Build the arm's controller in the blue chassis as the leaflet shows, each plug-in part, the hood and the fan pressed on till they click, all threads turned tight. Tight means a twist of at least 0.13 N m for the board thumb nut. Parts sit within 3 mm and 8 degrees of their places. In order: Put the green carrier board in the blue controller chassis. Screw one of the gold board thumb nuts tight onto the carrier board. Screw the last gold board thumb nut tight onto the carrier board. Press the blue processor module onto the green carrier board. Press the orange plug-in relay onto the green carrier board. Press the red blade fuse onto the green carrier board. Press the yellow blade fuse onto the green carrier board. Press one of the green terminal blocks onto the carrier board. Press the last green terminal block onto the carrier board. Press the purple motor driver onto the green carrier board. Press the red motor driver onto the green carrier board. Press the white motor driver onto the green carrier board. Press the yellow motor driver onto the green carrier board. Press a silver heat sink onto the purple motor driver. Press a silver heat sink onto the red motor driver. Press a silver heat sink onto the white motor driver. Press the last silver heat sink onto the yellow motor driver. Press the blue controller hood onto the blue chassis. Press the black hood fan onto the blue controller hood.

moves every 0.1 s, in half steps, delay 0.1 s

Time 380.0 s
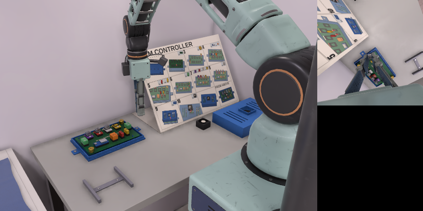C527 R477627489501600498535498406013e507507427

R418530530501460503500
R445534523501474503500
R470536513502486501500
R489526506
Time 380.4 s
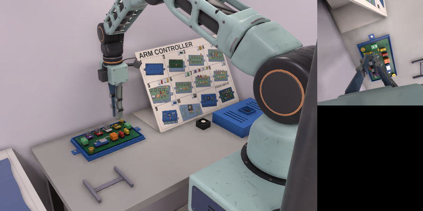C527 R462634494501600498557498418013e502521431

R497512503
R502504501
R502502501
R500502500
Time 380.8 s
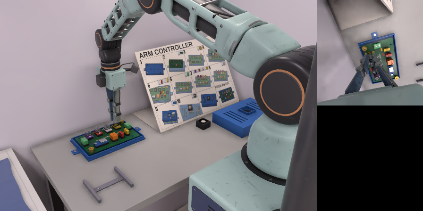C527 R461637495501600499558499418013e502522431

hold
hold
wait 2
R500502500
R500506500499500502500
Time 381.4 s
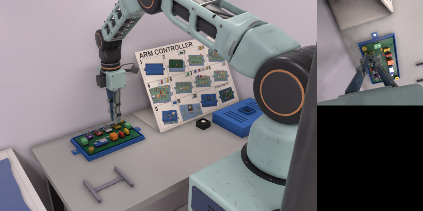C527 R461637495501600499558499418013e502522431

R499508502
R499508502
R500510500
R500512500
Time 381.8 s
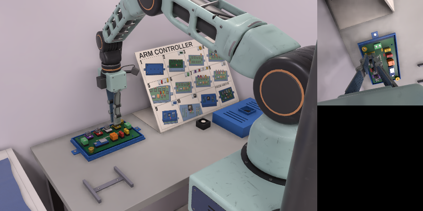C527 R461639495500600499558499418013e502524432

R500510500
hold
hold
R500516500
R500522500
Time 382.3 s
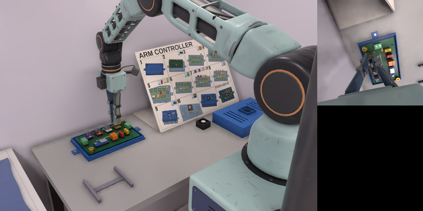C527 R461639495500600499558499418013e502524432

R500528500
R500530500
R500530500
hold
